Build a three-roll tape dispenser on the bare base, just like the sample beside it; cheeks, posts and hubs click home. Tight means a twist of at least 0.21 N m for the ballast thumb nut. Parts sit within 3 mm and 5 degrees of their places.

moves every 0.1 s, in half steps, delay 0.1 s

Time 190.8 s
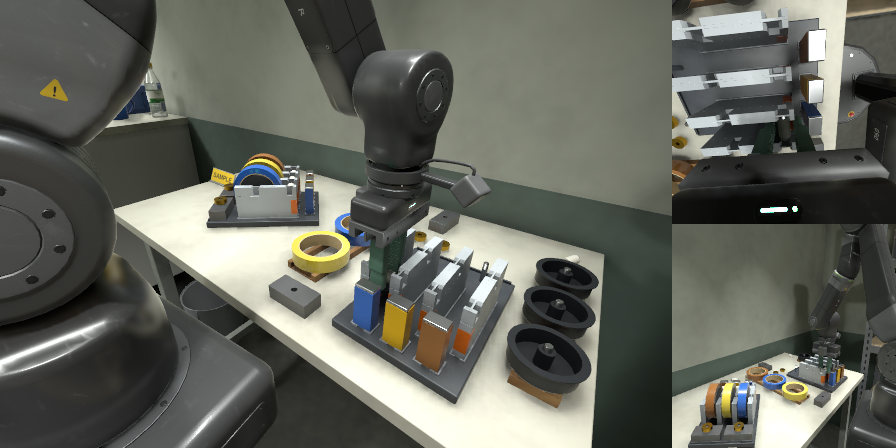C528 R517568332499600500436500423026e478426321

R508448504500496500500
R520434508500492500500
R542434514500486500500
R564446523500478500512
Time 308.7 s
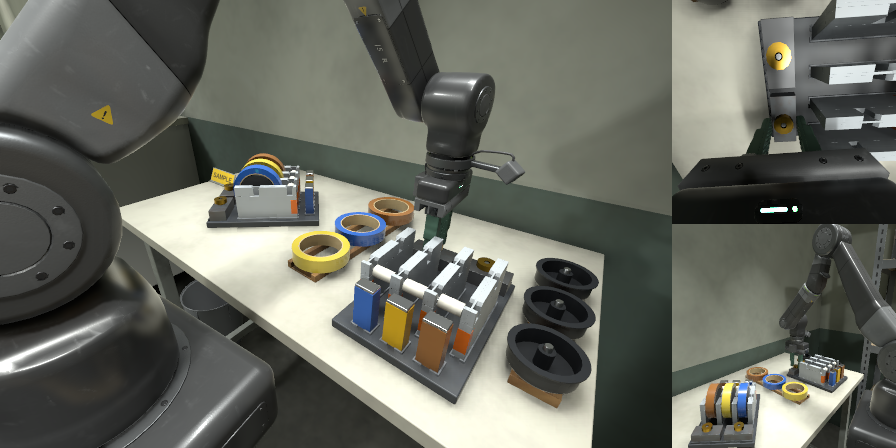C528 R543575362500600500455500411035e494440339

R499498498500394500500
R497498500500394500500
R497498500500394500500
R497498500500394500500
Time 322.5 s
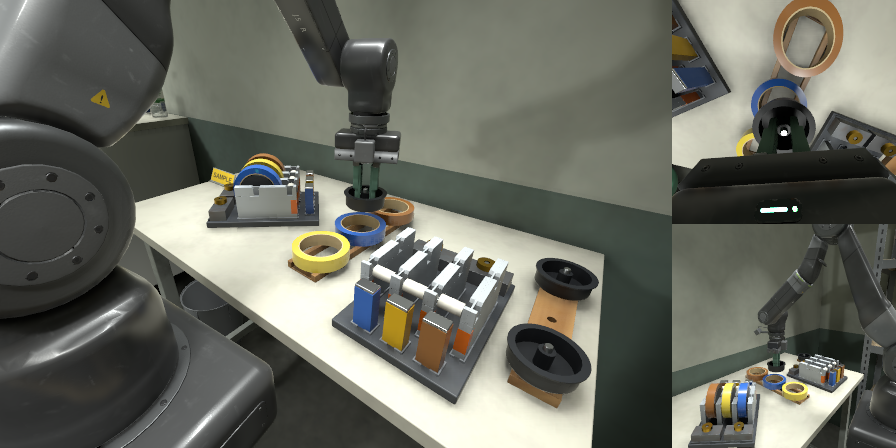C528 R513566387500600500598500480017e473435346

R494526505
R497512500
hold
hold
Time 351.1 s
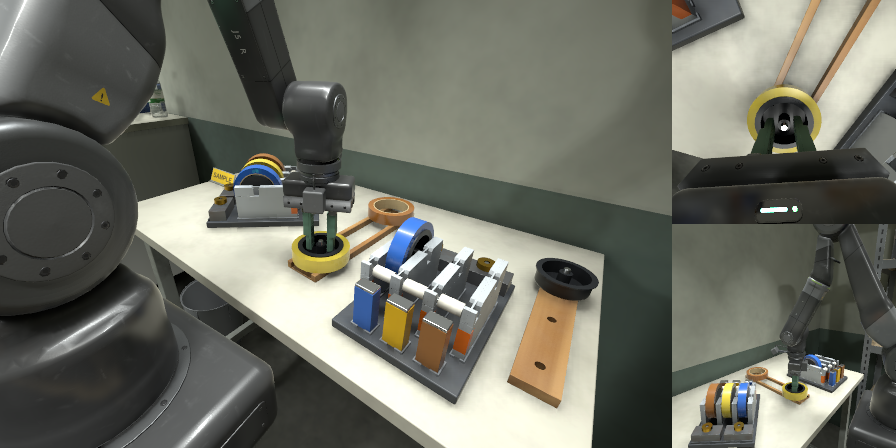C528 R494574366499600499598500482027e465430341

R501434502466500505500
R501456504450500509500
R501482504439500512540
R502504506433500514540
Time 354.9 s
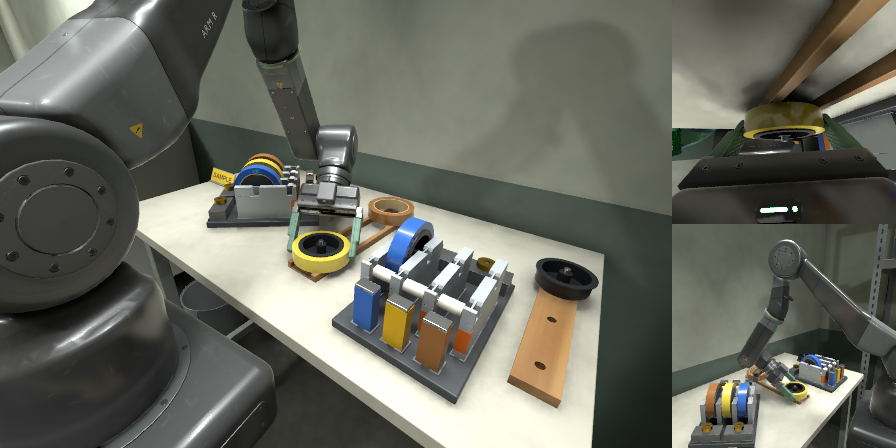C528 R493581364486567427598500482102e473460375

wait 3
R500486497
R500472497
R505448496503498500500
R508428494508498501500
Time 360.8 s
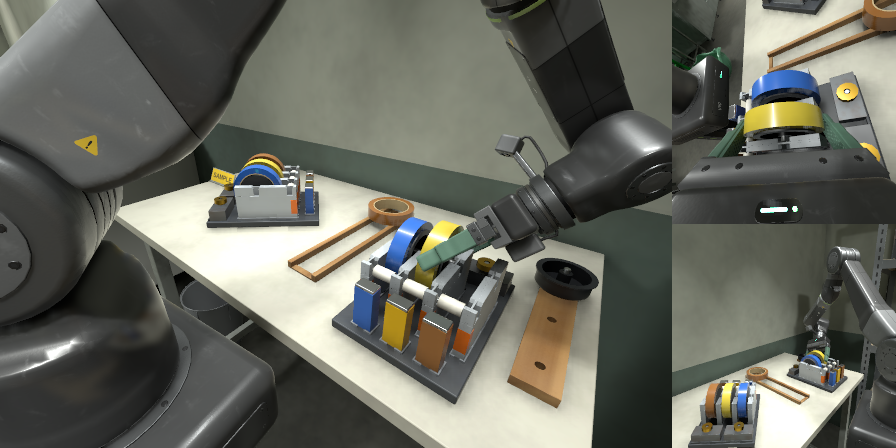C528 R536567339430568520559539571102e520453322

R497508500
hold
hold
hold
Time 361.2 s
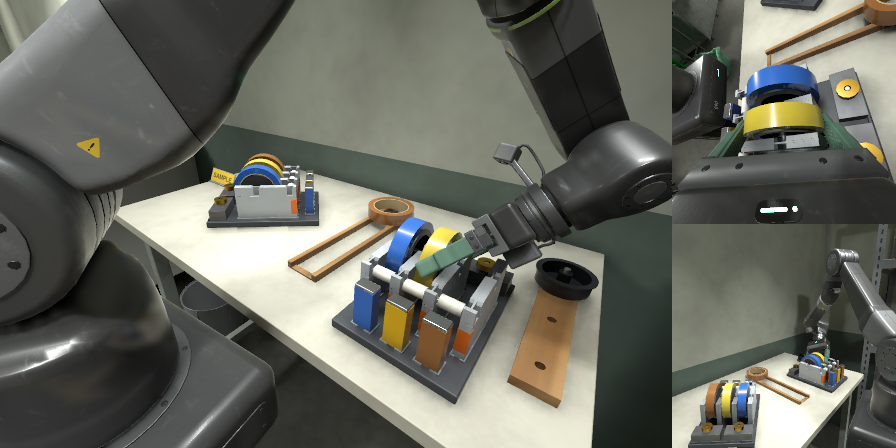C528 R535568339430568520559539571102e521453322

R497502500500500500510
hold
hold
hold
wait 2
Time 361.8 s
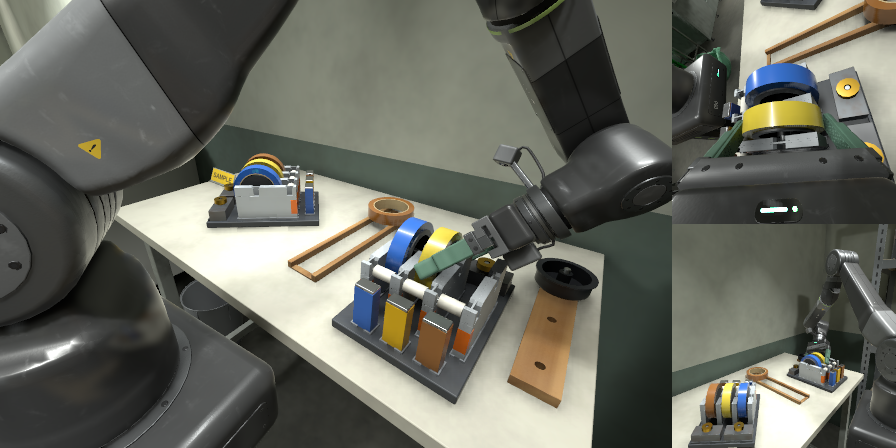C528 R535569339430568520559539571110e521454322

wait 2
R502488503
R506474508
R512454513499500498500
R521440519498502497500
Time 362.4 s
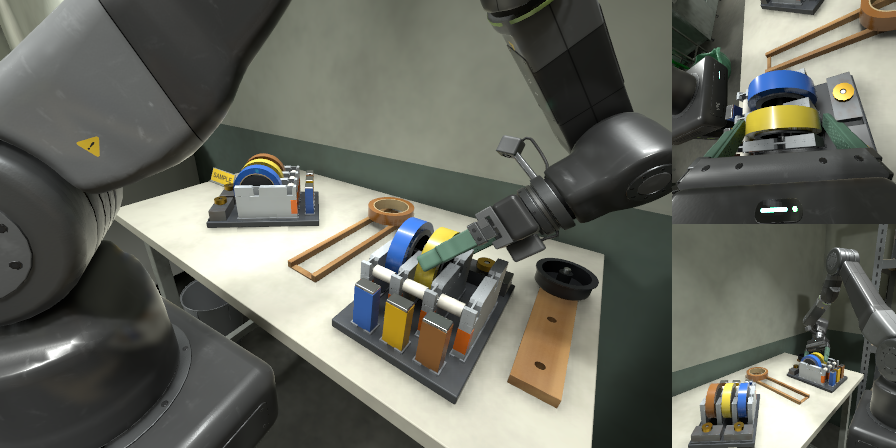C528 R537564340430568520559539571110e519451322

R541440522495504489500
R562456522490506480460
R586482517487508468460
R601506511482510458460
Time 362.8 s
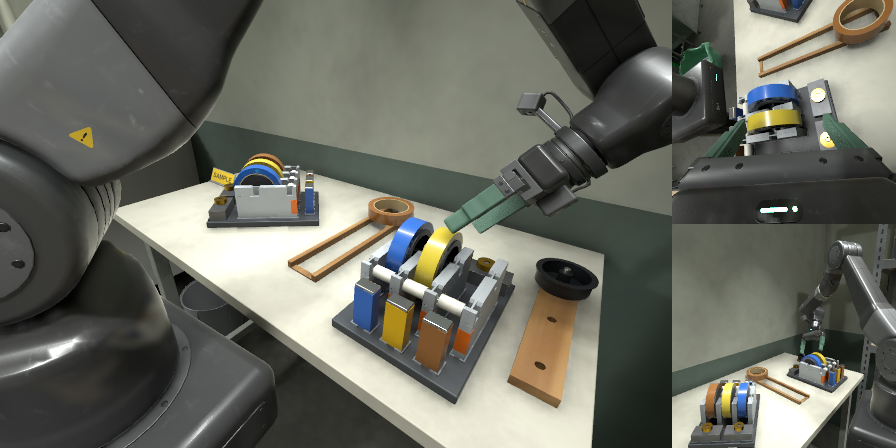C528 R551555345441579518567535566110e515448322

R609522508480510452500
R612528505480508448460
R611532504481506447460
R606532503484504447460
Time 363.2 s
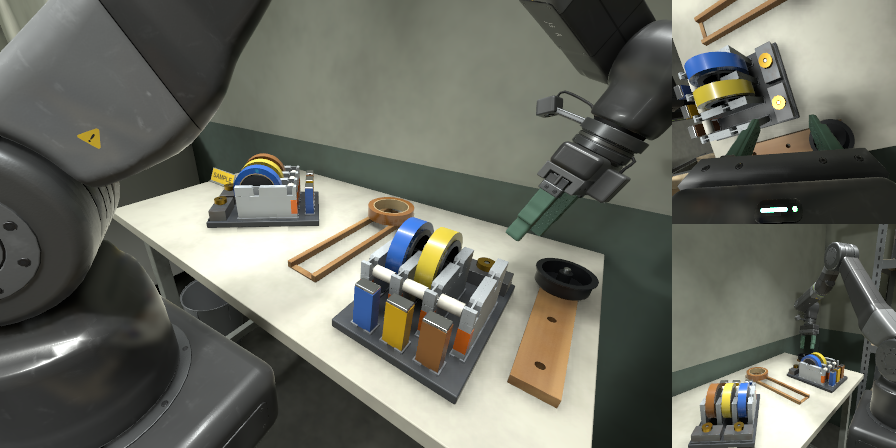C528 R575560346474596508580517557051e516450326

R587534501486500456477
R564534500490498465500
R537532500495498479500
R516524498497500490500
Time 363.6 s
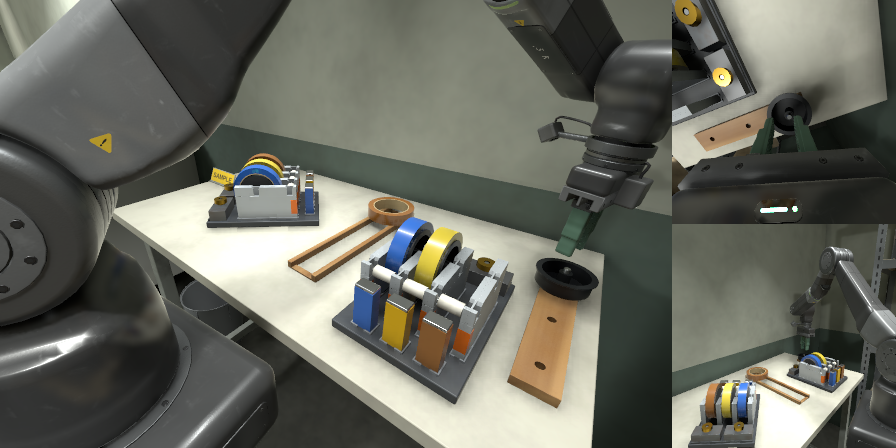C528 R590567347498600501582501557028e518454329

R503514498
R499502498
hold
hold
hold
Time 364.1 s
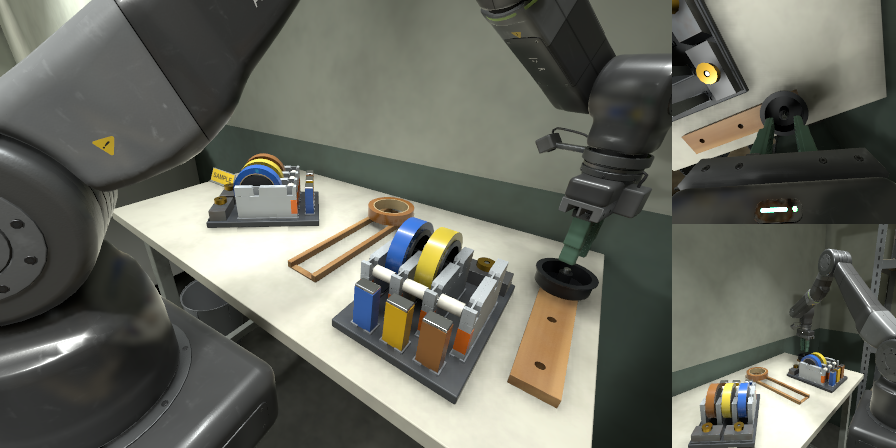C528 R590569347500600500582500557028e518454330

R497506500
R497516500
R497528500
R497536500
R497538500
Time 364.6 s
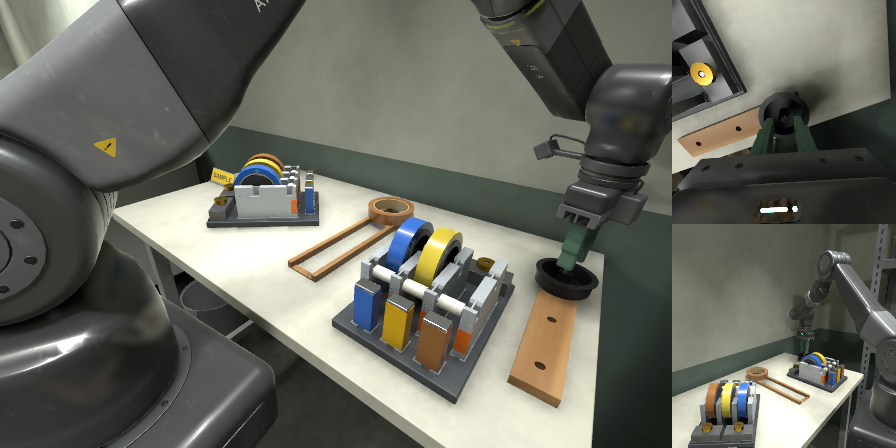C528 R590574347500600500582500557028e520457331

R499534498
R497524500
R497512500
R497504500
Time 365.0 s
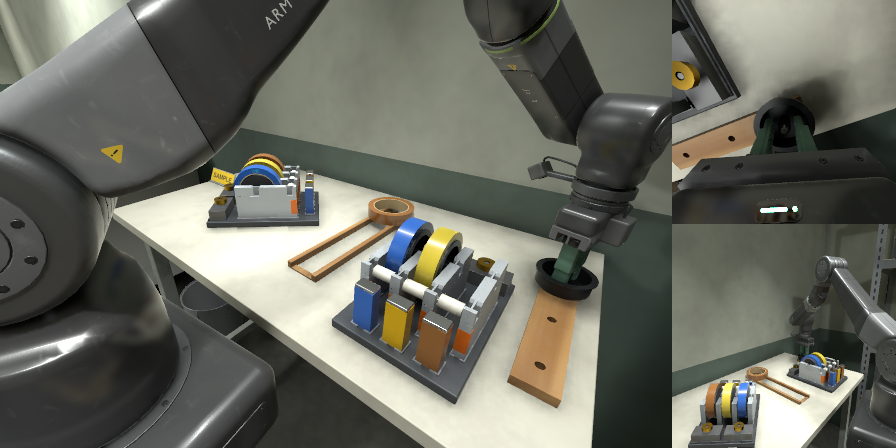C528 R590580347500600500582500557028e522460332

hold
hold
R497498500500500500472
hold
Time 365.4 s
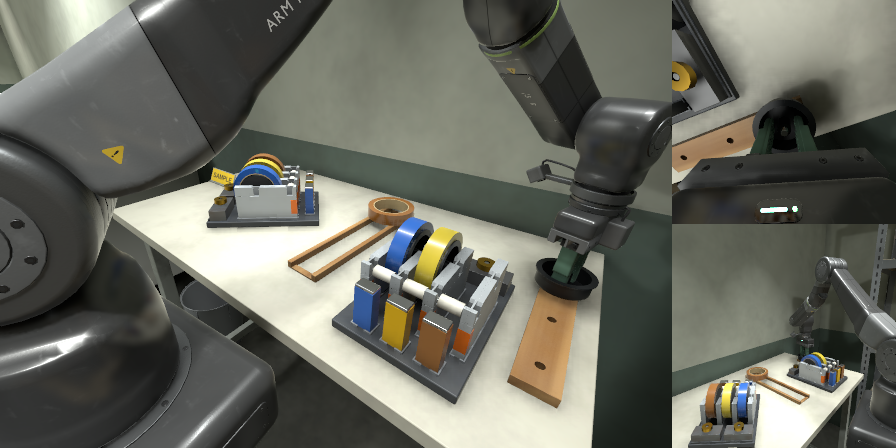C528 R590581347500600500582500557028e523460332

hold
hold
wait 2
R497486500
R498472501
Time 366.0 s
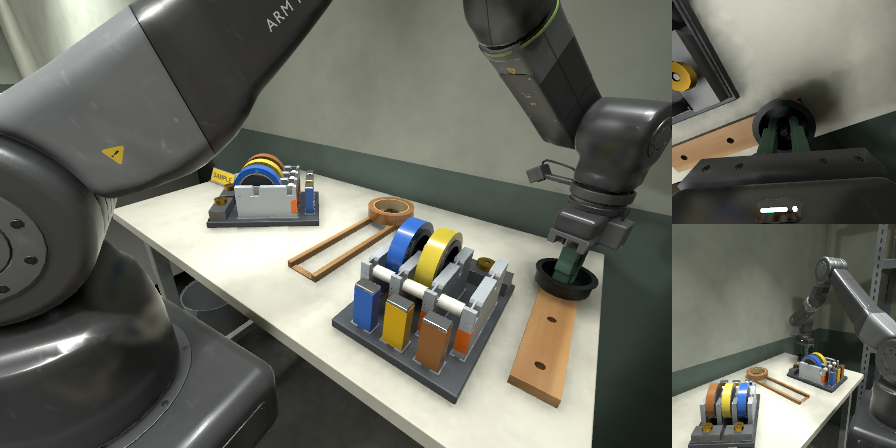C528 R590581347500600500582500557017e522460332

R495450504
R488434511
R473426524500498500500
R461432538500496500500
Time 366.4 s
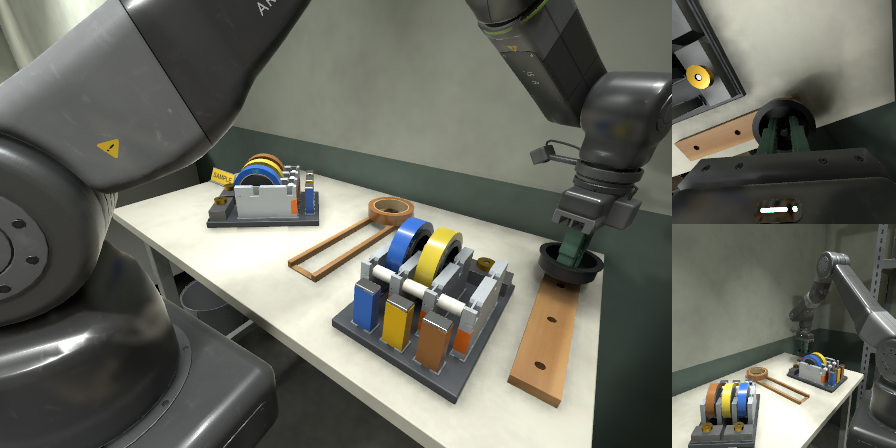C528 R589570348500600500582500557017e516453331

R447448556500496500500
R435466567500496500500
R429482573500496500500
R428492574500496500500
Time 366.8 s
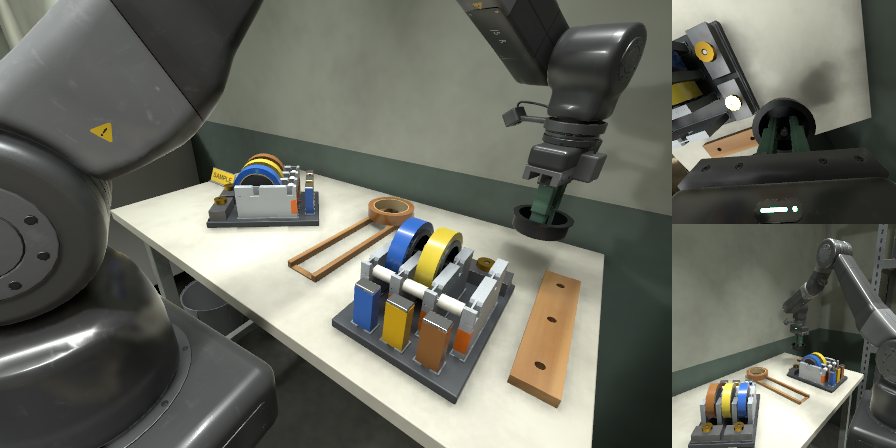C528 R577560361500600500581500559017e506446335

R426494575500496500500
R426494575500496500500
R426494575500496500500
R427494573501494502500
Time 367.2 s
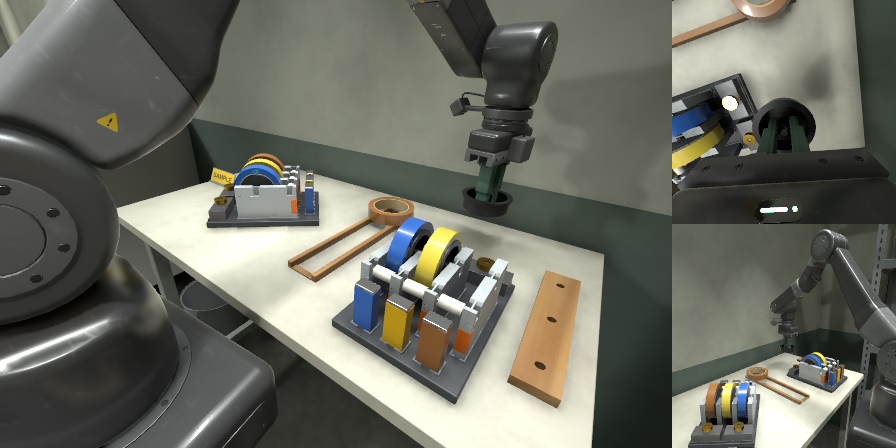C528 R562559377500600499579500562017e496444342

R427494573
R428496574500496500500
R426498575500496500500
R429500573500494500500
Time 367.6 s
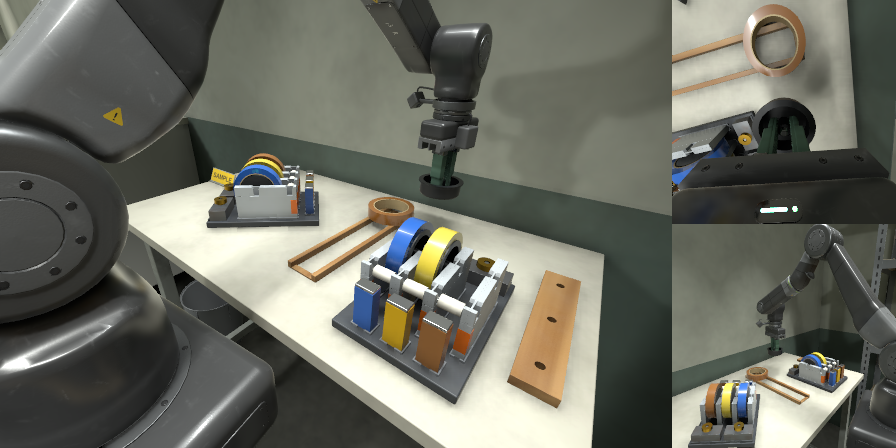C528 R546559393500600499577500564017e488443349

R436512566
R447526556503496500500
R462540540
R475544523
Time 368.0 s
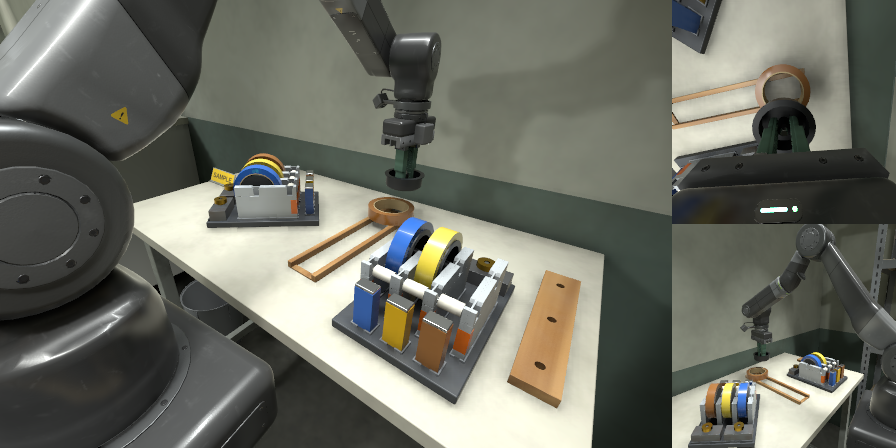C528 R534563407500600500574500567017e483446357

R485538511500500500500
R494524505
R497512500
hold
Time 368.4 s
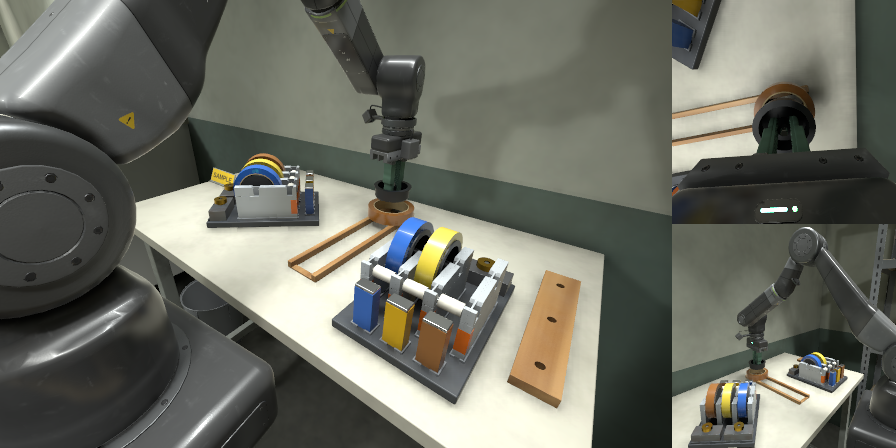C528 R531570409500600500574500567017e483449360

hold
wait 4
R502498499
hold
R500498497
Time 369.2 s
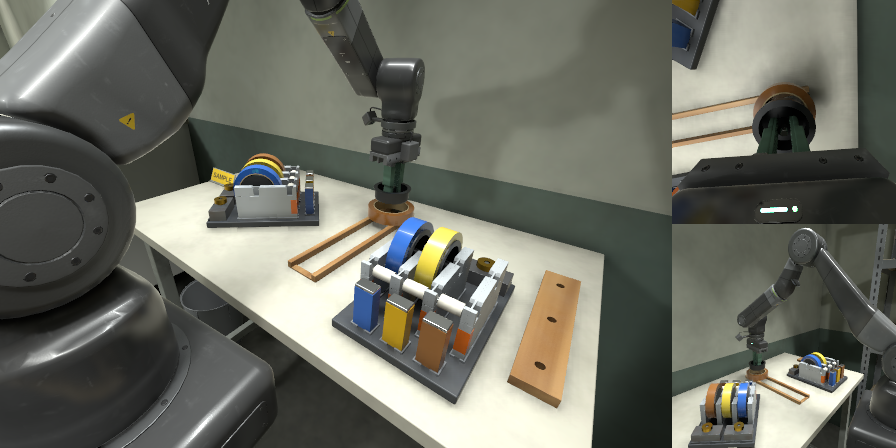C528 R532570409500600500574500567017e484449360

hold
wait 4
R499512498
R500524500
R498528501
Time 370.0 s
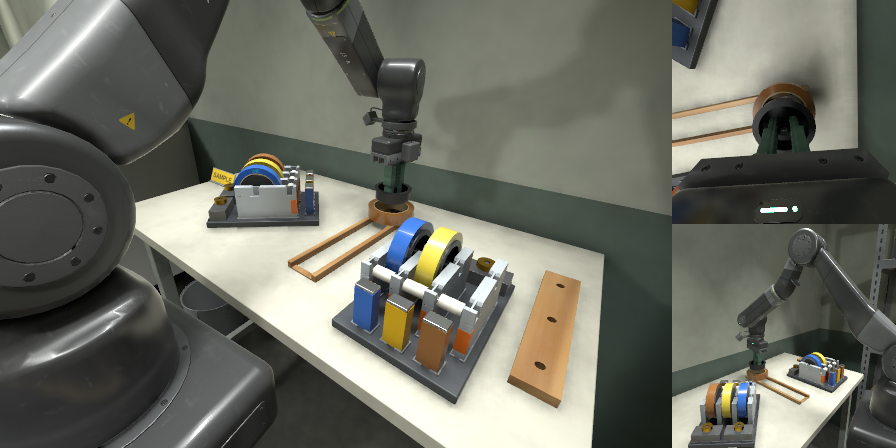C528 R532572409500600500574500567017e484450361

R497524500
R498520497
R500520497
R499520498
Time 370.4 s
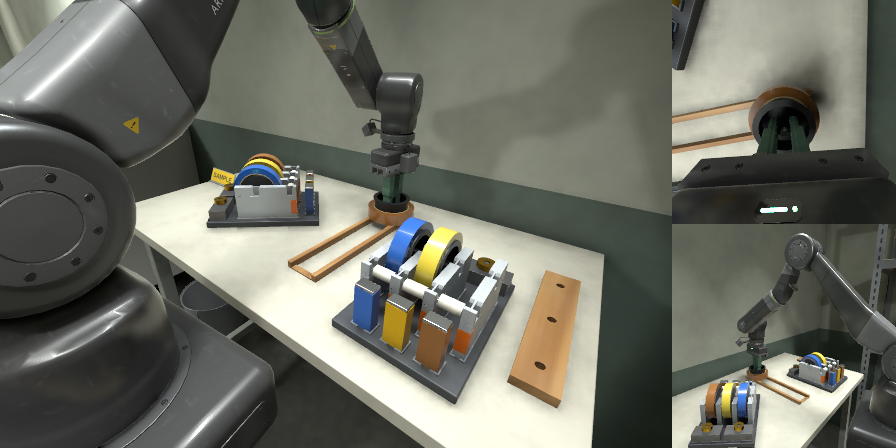C528 R532577409500600500574500567017e485453363

R499520498
R499518498
R499518498
R499524498
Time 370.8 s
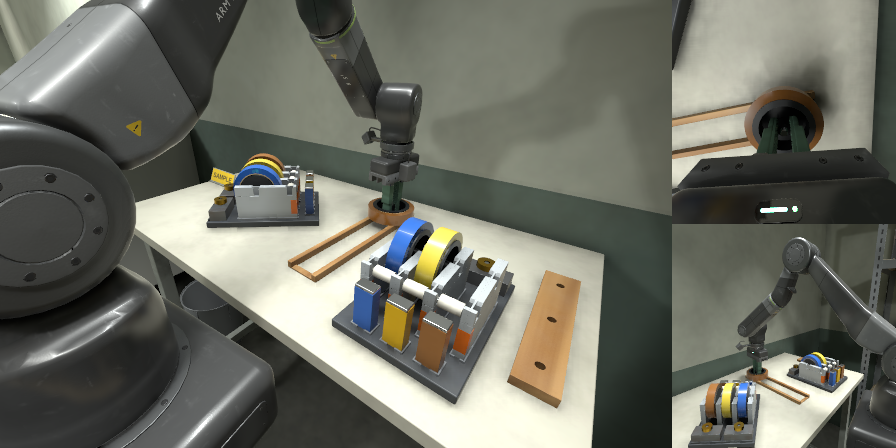C528 R532581409500600500574500567017e486455365

R499534498
hold
hold
R499520498
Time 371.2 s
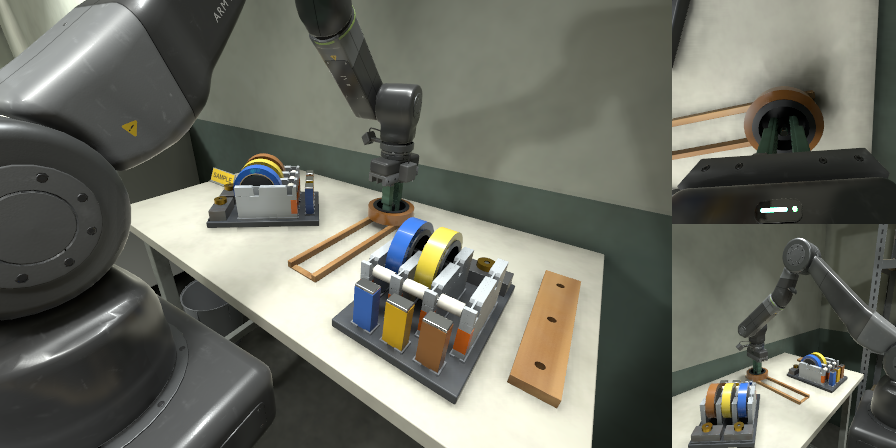C528 R532581409500600500574499567017e487455365

R499508498
R499496498
R499486498
R499484498
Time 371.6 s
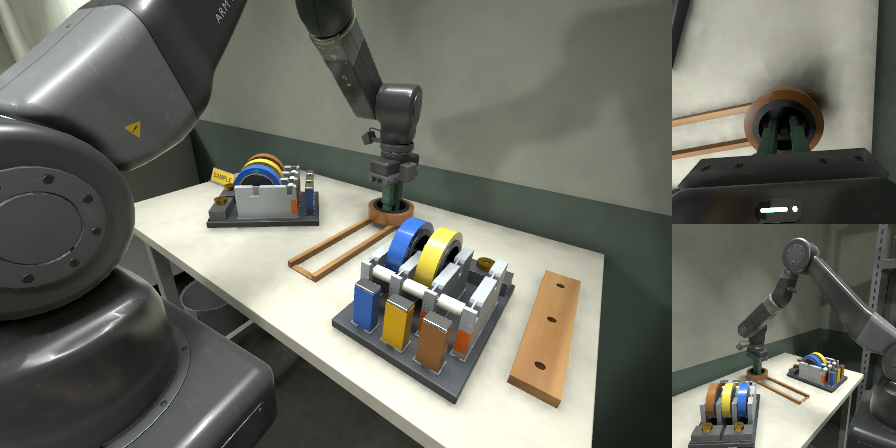C528 R532581410500600500574500567017e486454364

hold
hold
hold
hold
R499506498
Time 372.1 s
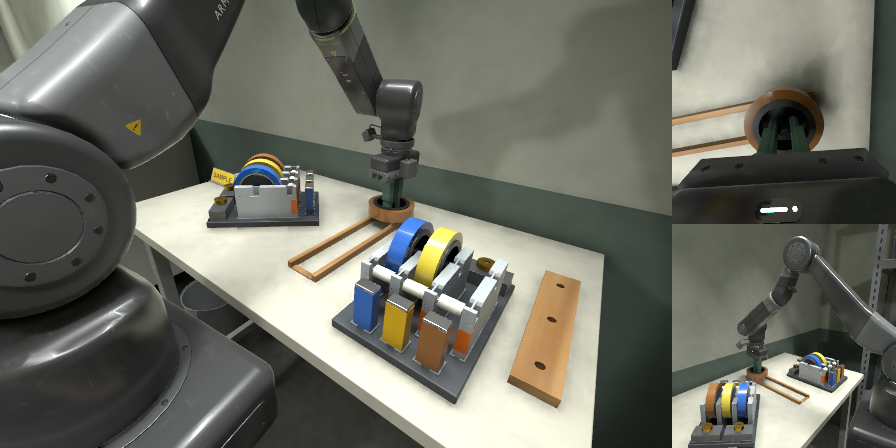C528 R532579409500600500574500567017e486454364

R499514498
hold
R499502498
hold
hold
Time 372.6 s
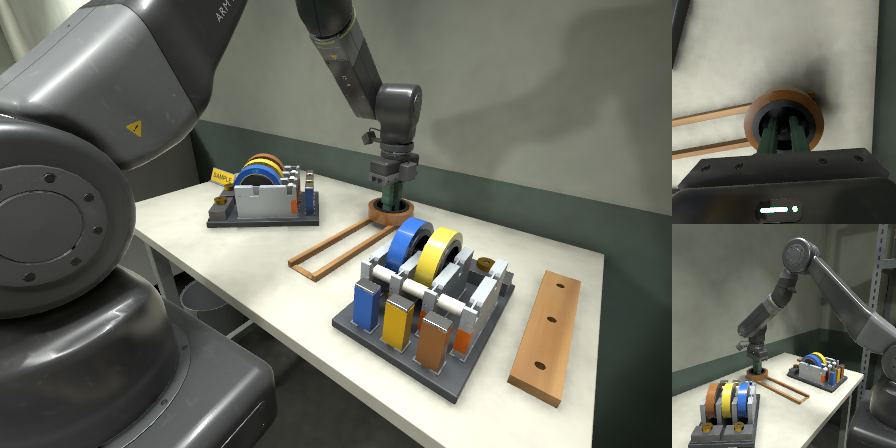C528 R532581409500600500574500567017e486455365

R499502498500500500510
hold
hold
hold
hold
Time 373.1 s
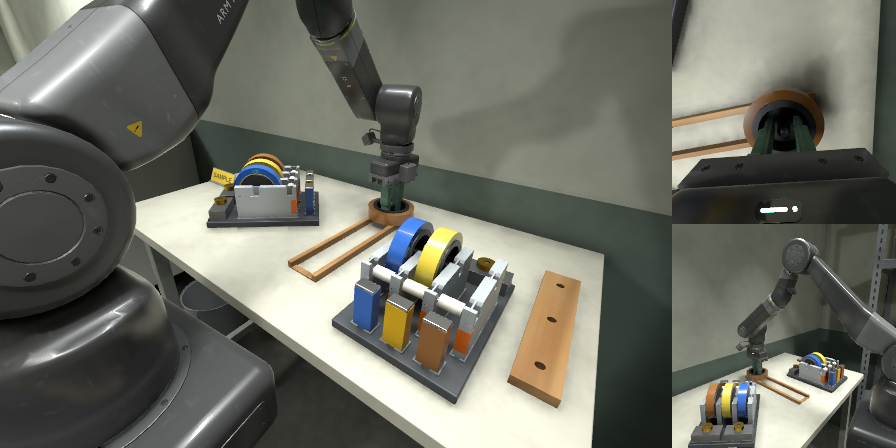C528 R532581409500600500574500567027e486455365

hold
R499486498
R499472498
R499452498498500497500
R499438498491500491500
R496436501480500482500
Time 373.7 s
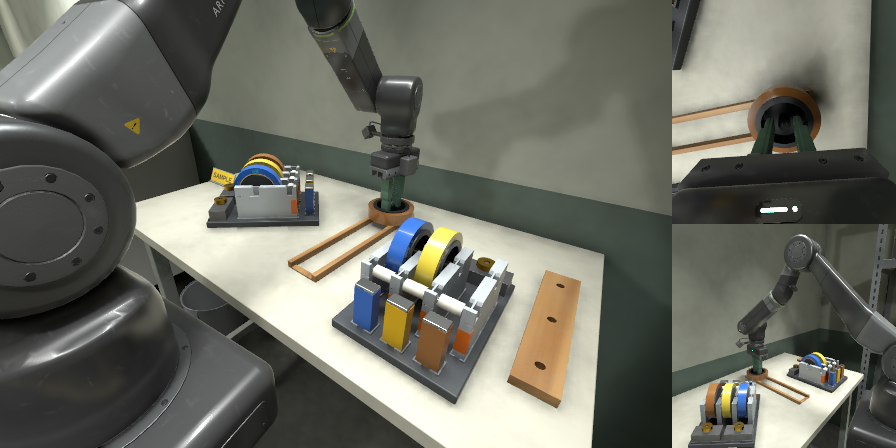C528 R532574409502600498574500567027e483450362

R495444504468500473540
R495462506459500463540
R494480505452500458540
R495494504451500456540
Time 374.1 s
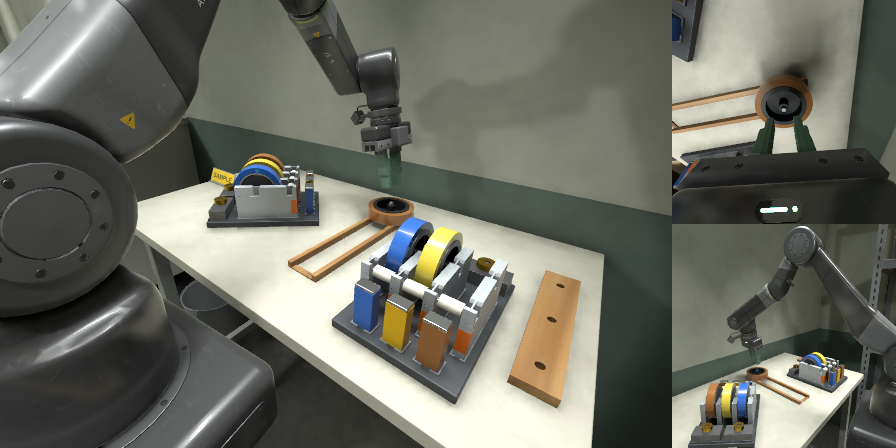C528 R531564410523594474574500567027e475453369

R497504502454500457540
R499516498463500465540
R500526497472500475540
R503528493485500486521
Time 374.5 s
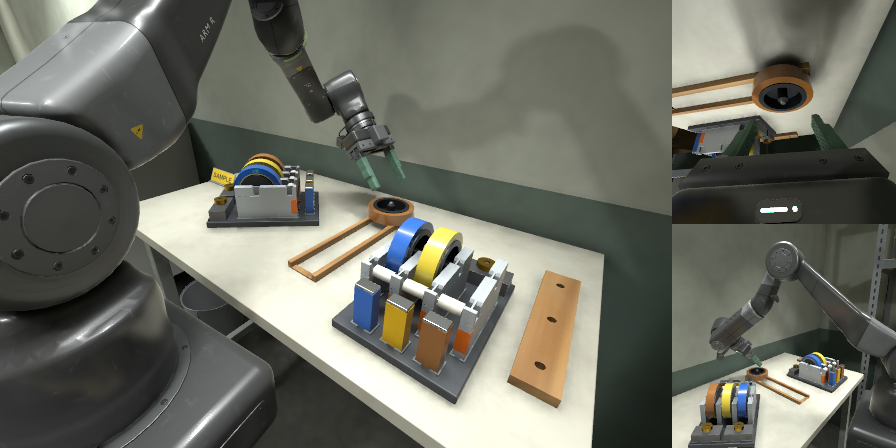C528 R530566411546572448575500567100e470466381

R503522493494500495500
R503512493
hold
hold
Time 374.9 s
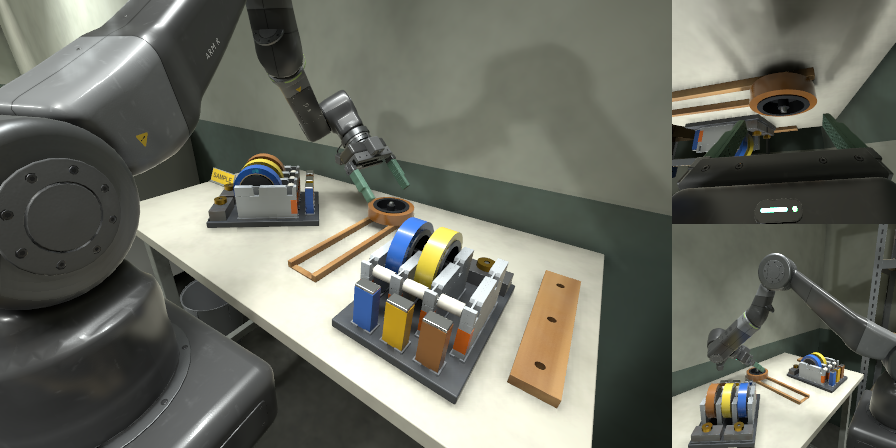C528 R531570410549567445575500567110e471469382

hold
hold
R500506497
R502514496
R505526494499500498500
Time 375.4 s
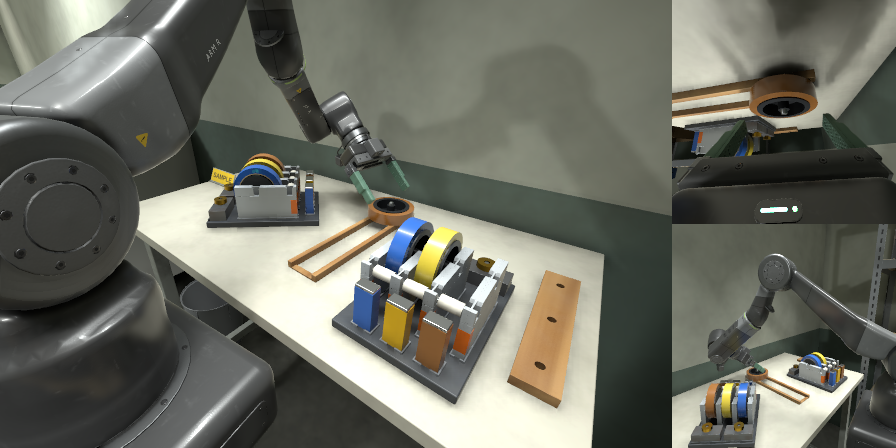C528 R531571410549567445574500567110e471470383

R509532491
R509534491
R506532491
R504524492
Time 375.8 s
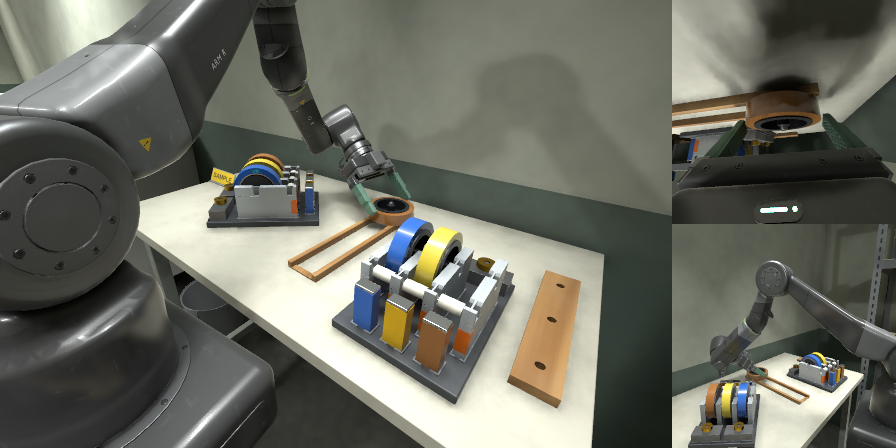C528 R532579409550567444575500567110e473474385

R504512495
R500506497
hold
hold
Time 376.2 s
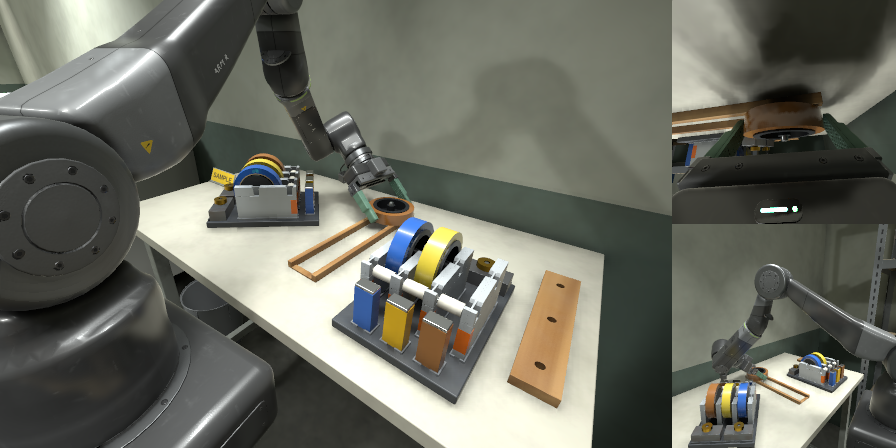C528 R533581408550567444575500567110e473475386

R500498497500498500460
R500498497500498500460
R499498498500500500460
R499498498
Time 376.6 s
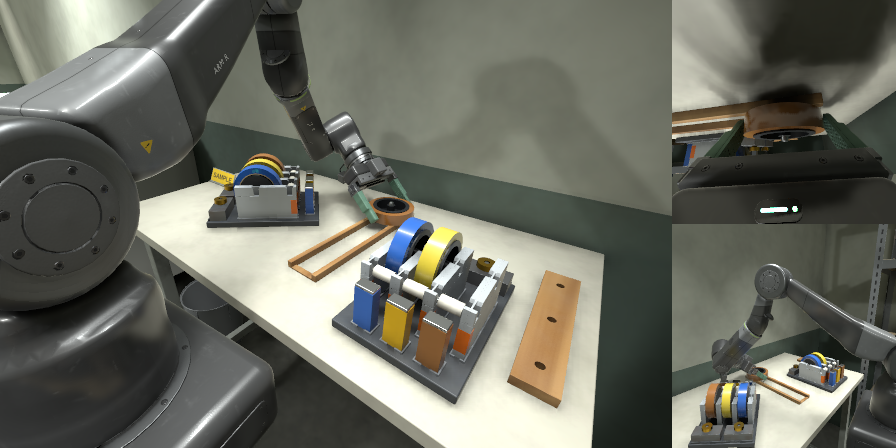C528 R533581408550567445574500567103e473475385

R500498497500500500460
R500498497500500500490
R500498497500500500490
R499498498500500500490
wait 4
R500488497
R500472497
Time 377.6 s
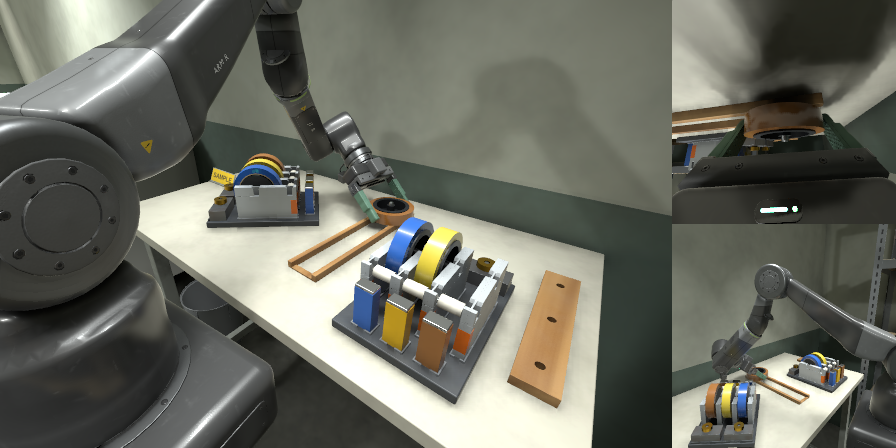C528 R533581408550567445574500567103e473475385

R501450494504502502500
R501432487505504506500
R503420470509506513500
R506420454514508519500
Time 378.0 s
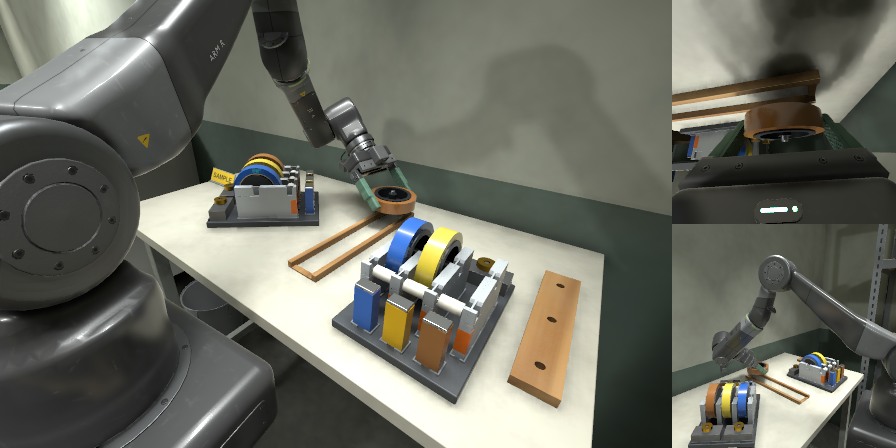C528 R533569406547570446575501566103e473464378

R510432436518512529500
R511446423523514535500
R512456415526514540500
R512462410529514543500
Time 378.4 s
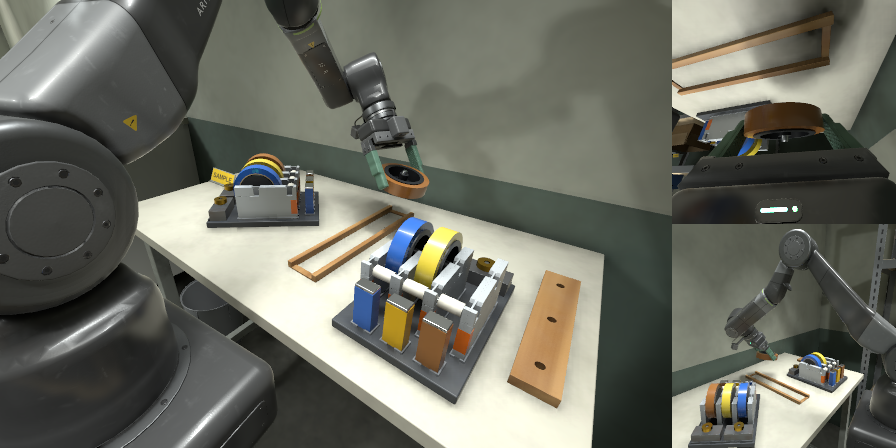C528 R535556392525586455580509560103e478446360

R512466407530514545500
R513464409530512545500
R513462409528510546500
R512460410527508545500
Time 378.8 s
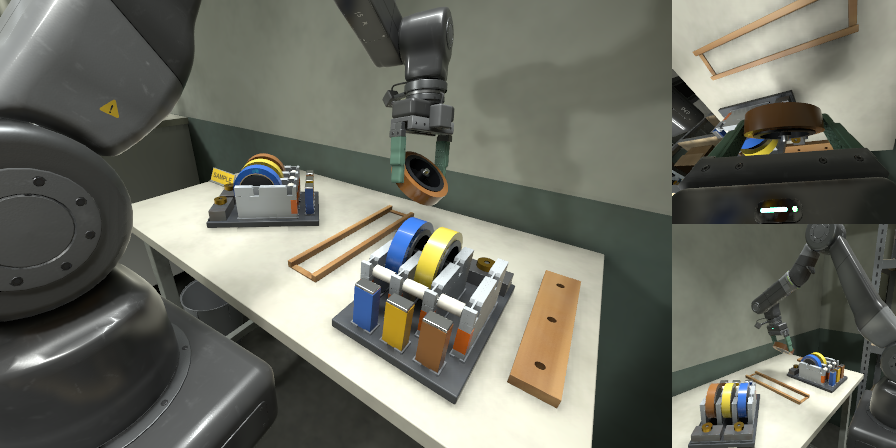C528 R538549373491596475580523556103e486436340

R512460410529506543500
R513460409532504544500
R514460411532504544500
R514462411532502541500
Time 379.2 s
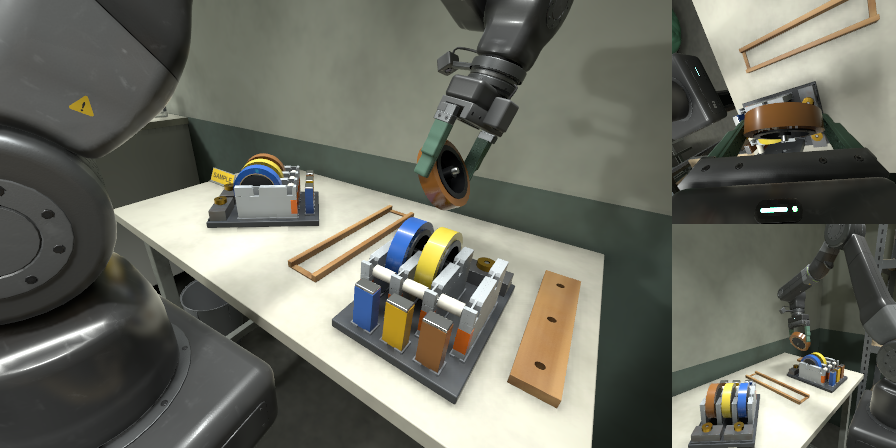C528 R541540354459591497573535559103e495435325

R512472415531500539500
R511490420529498536500
R509516437523498528500
R504538455517498520500
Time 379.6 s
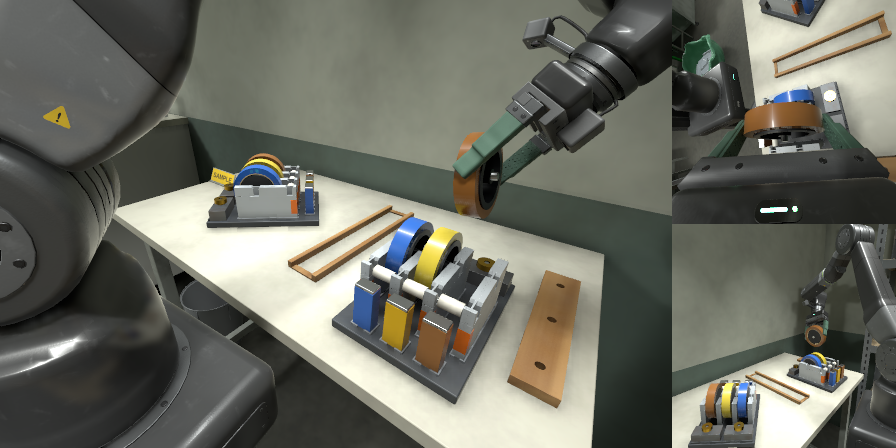C528 R544537336435575516562539568103e508440315

R501550474510498510500
R500552490
R498540497500500500500
R497526500500500500500
